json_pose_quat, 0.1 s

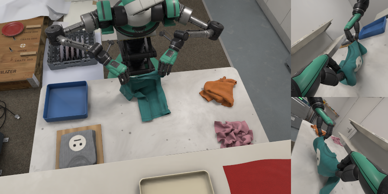R 561 -145 135, 22 25 -94, 61 72 33, 0, tips 14 40 125, 21 52 126, 3 48 126, -12 47 121, -28 49 109. L 545 50 135, 25 -24 -94, -67 65 -35, 0, tips 18 -43 122, 16 -59 126, 4 -53 124, -12 -49 122, -27 -51 109. Base. Camera 1276 -202 1093, -52 12 -85, 20 98 2
{"right": {"position": [0.561, -0.145, 0.135], "rotation": [0.062, 0.341, 0.925, 0.156], "gripper": 0.000, "thumb": [0.014, 0.040, 0.125], "index": [0.021, 0.052, 0.126], "middle": [0.003, 0.048, 0.126], "ring": [-0.012, 0.047, 0.121], "little": [-0.028, 0.049, 0.109]}, "left": {"position": [0.545, 0.050, 0.135], "rotation": [0.070, -0.384, 0.906, -0.161], "gripper": 0.000, "thumb": [0.018, -0.043, 0.122], "index": [0.016, -0.059, 0.126], "middle": [0.004, -0.053, 0.124], "ring": [-0.012, -0.049, 0.122], "little": [-0.027, -0.051, 0.109]}, "base": [0.000, 0.000, 0.000]}

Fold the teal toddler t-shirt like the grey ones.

{"right": {"position": [0.545, -0.145, 0.120], "rotation": [0.057, 0.330, 0.928, 0.162], "thumb": [0.020, 0.074, 0.107], "index": [0.019, 0.030, 0.116], "middle": [0.005, 0.038, 0.120]}, "left": {"position": [0.529, 0.050, 0.121], "rotation": [0.072, -0.371, 0.910, -0.169], "thumb": [0.019, -0.068, 0.109], "index": [0.020, -0.037, 0.117], "middle": [0.004, -0.047, 0.121]}}
